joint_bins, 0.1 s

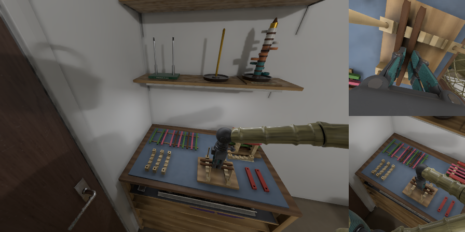R joints 120 63 45 125 -89 -68 -16, 581 -324 66, 0 0 -100, -95 30 0, 17. Torso joints 672. Base. Camera 141 -11 695, 86 -9 -51, -11 -99 0

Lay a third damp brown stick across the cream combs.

133 130 132 129 134 121 135 40 127 128 128 128
